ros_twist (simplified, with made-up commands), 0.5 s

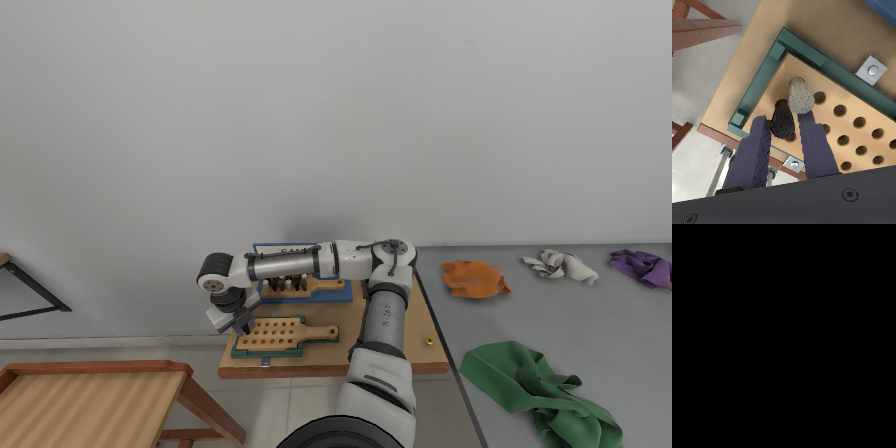R 559 259 63, 1 -1 -100, 75 -66 1, 24. Base. Camera 257 4 646, 80 3 -60, 4 -100 0

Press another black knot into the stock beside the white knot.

twist: {linear: {x: 0.001, y: -0.001, z: 0.065}, angular: {x: 0.00, y: 0.00, z: 0.00}}
gripper: {position: 0.024}
cmd_vel: {linear: {x: 0.000, y: 0.000}, angular: {z: 0.000}}
